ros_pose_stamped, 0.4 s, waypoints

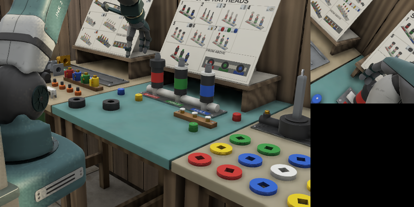R 694 207 173, 1 18 -98, 100 5 1, 76, tips 15 1 124, 24 92 126, 7 93 125. Base. Camera -337 -580 413, 78 53 -32, 57 -82 1
pose: {position: {x: 0.6945, y: 0.2067, z: 0.1732}, orientation: {x: -0.687, y: -0.721, z: -0.068, w: 0.061}}
gripper: {position: 0.0760}
thumb: {thumb_x: 0.0148, thumb_y: 0.0014, thumb_z: 0.1242}
index: {index_x: 0.0237, index_y: 0.0921, index_z: 0.1256}
middle: {middle_x: 0.0066, middle_y: 0.0927, middle_z: 0.1253}
base: {forward: 0.0000, left: 0.0000, turn_left: 0.000}

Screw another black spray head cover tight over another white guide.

pose: {position: {x: 0.6174, y: 0.2532, z: 0.1278}, orientation: {x: -0.609, y: -0.791, z: -0.038, w: 0.036}}
gripper: {position: 0.0765}
thumb: {thumb_x: 0.0151, thumb_y: 0.0015, thumb_z: 0.1243}
index: {index_x: 0.0237, index_y: 0.0923, index_z: 0.1256}
middle: {middle_x: 0.0067, middle_y: 0.0932, middle_z: 0.1253}
base: {forward: 0.0000, left: 0.0000, turn_left: 0.001}
